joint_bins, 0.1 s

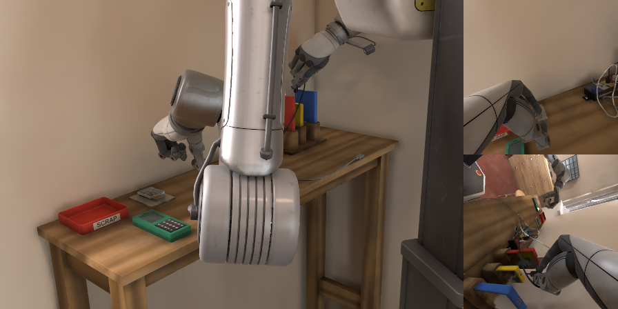R joints 61 22 -45 49 104 -66 -120, 777 -34 171, 45 38 -81, -59 80 4, 0, tips 17 42 133, 18 61 135, 7 49 68, -11 46 60. L joints -26 12 -14 129 -15 -54 57, 422 304 106, 34 -23 -91, -81 -56 -16, 10, tips 17 -32 122, 18 -70 124, 7 -47 80, -11 -43 71. Torso joints 835. Base. Camera -574 414 449, 93 -18 -31, -20 -98 -4

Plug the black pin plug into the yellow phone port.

128 128 128 128 128 128 128 0 128 128 128 128 128 128 128 128 128 128 128 128 128 128 128 128 128 128 128 24 128 128 128 128 128 128 128 128 128 128 128 128 128 128 128 128
